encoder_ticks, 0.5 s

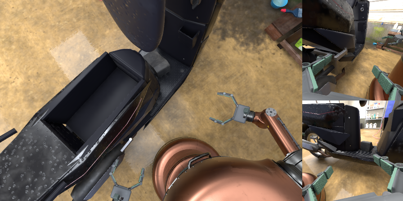R joints -32 18 17 105 116 -51 63, 314 -356 433, 79 51 -33, 59 -78 20, 138. L joints -24 25 -7 89 -56 53 -136, 340 219 449, 56 -78 -28, -83 -55 -13, 138. Torso joints 180. Camera 435 -2 1488, 11 -8 -99, -60 -80 -1
1684,2255,2241,3237,3363,1470,2762,138,1781,2334,1964,3064,1415,2648,496,138,180

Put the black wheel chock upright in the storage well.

1685,2248,2251,3249,3367,1465,2755,138,1779,2328,1976,3079,1412,2654,488,138,160
